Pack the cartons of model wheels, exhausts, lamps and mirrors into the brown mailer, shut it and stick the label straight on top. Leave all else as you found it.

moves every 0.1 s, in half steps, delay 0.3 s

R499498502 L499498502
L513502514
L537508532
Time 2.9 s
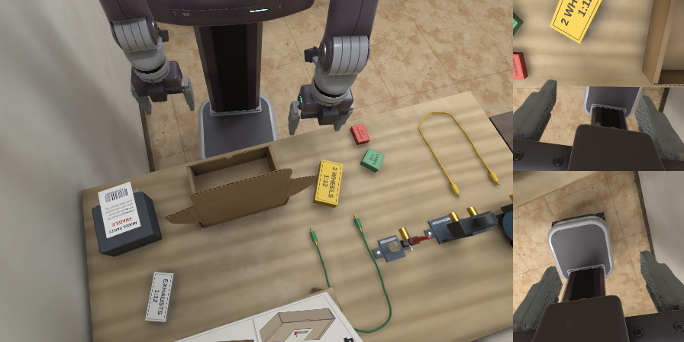C568 R447650357500600500400500491094e444524372 L533644339500600501400500491094e531526374

L559514549
L575520563
L582522571
L585522573
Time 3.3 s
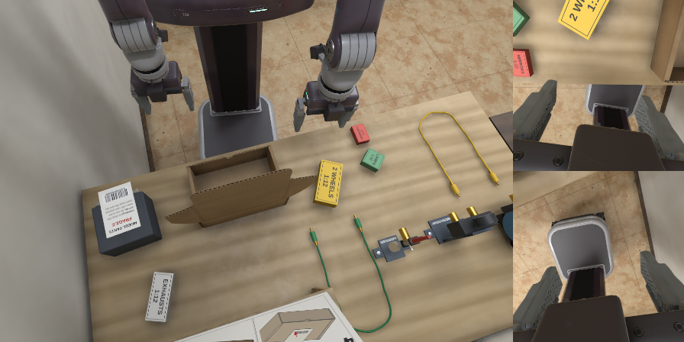C568 R447650356500600500400500492094e444524372 L538645343500600500400500491094e534526375

L573518562
L557514550
L535508531
R499500502
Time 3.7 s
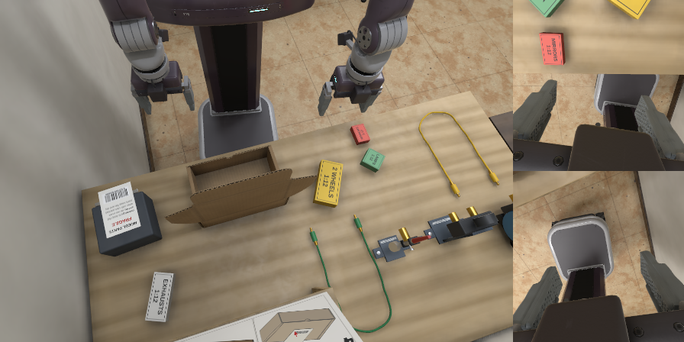C568 R447650357500600500400500492094e444524372 L554650357499600500400499491094e545526378

hold
L499498502
hold
hold
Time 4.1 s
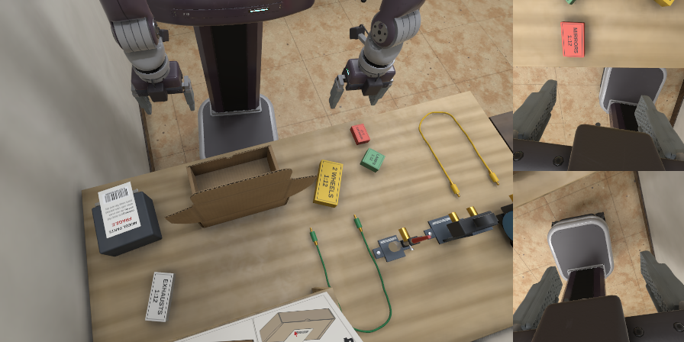C568 R448650357500600500400500492094e444524372 L561652362499600500400499491094e552528381

hold
L498496503
hold
hold
hold
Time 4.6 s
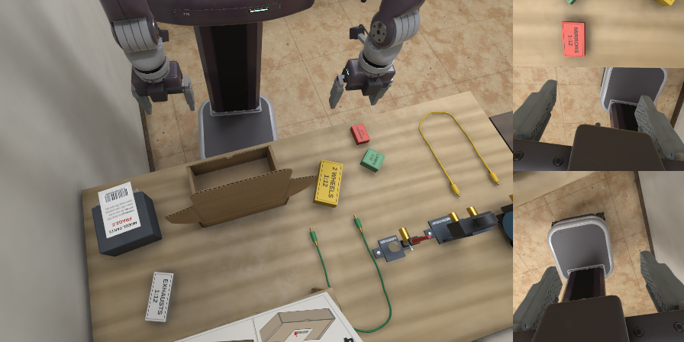C568 R447650357500600500400500492094e444524372 L561652362500600500400500491094e552528380

B504498500
B514494500
B528489500
B540484500
B549480500
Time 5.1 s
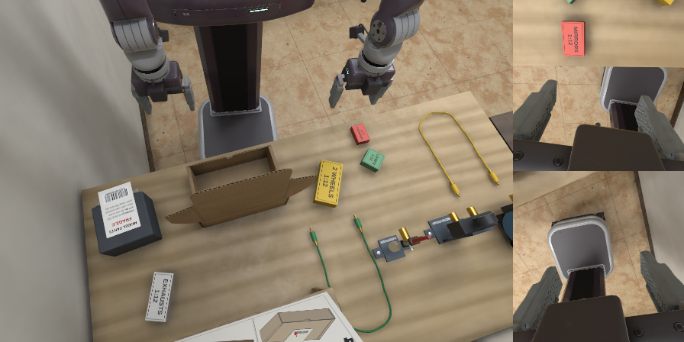C568 R447650356500600500400500492094e444524371 L560652362500600500400500491094e551527380

B555477501
B557476501
B554478500
L500498504 B548481500
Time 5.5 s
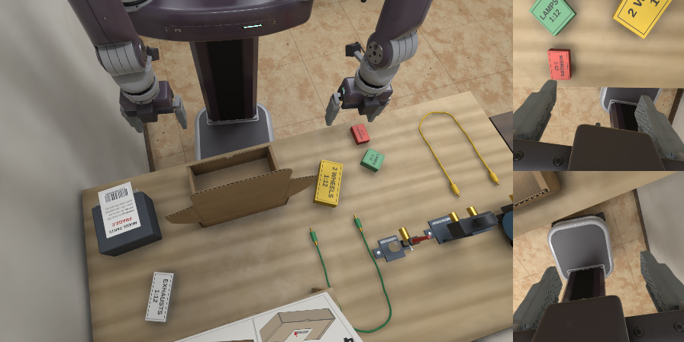C568 R443650341500600500400500492094e439524355 L556652346500600500400500491094e547527364

B538485500
B525489500
B511495500
hold
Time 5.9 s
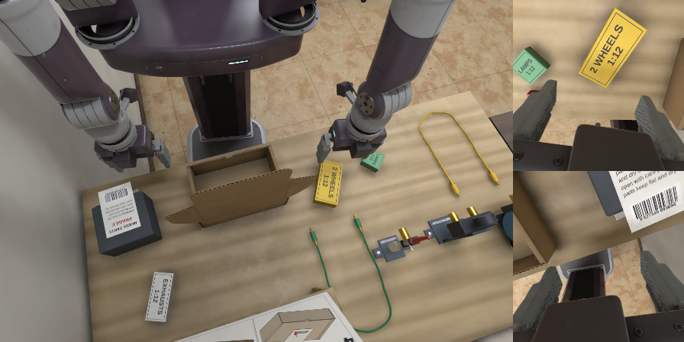C568 R435650316500600501400500491094e433524332 L548652322500600501400500491094e540527341

hold
hold
hold
hold
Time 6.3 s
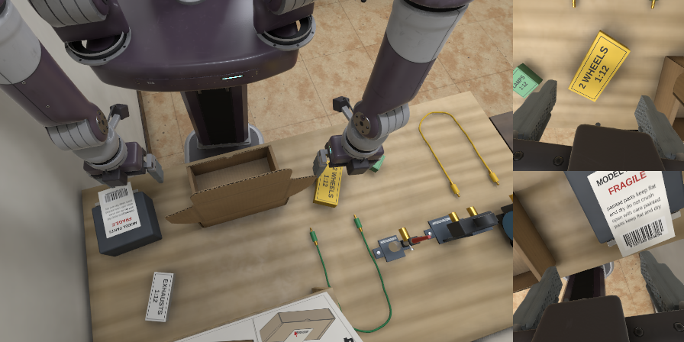C568 R433650310500600500400500491094e430524326 L546651316500600501400500491094e538527335

hold
hold
hold
hold
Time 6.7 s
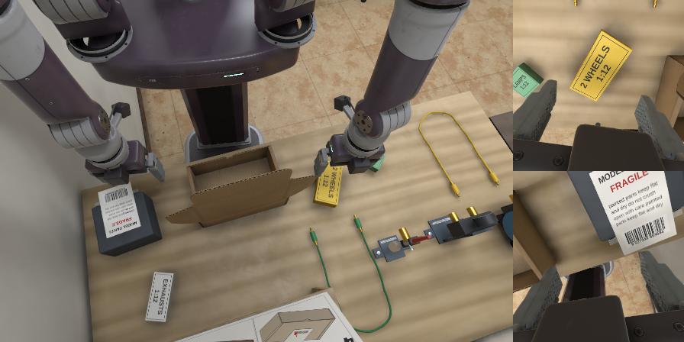C568 R434650310500600501400500491094e431524325 L547652316500600501400500491094e538527335

hold
R493502471500502500497 L502506505500508500500
R490506440500506500492 L505516512500516500500
R496512417500508500500 L508526518500524500500
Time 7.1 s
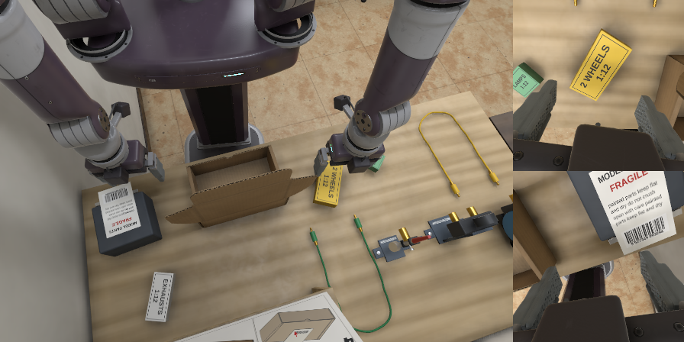C568 R434650310500600500400500491094e430524325 L547652316500600500400500491094e538527335

R505514404500510500496 L510530519498528499500
R516518399497510501500 L511532522498530499500
R525522402497508501495 L511530522500528500500
R532522406498508499500 L508522518500522500500
